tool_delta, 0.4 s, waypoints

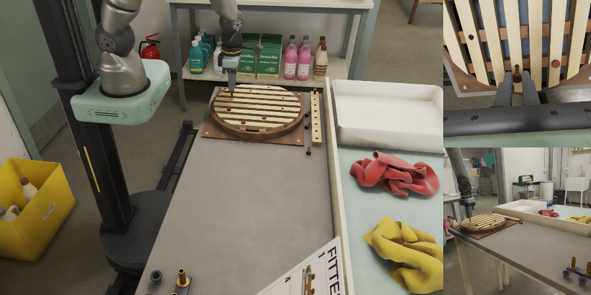R 23 605 1103, 0 100 0, -17 0 -99, 13. Base. Camera 703, -1 62 78, 100 2 0

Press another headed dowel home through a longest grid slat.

R501501518500500500487
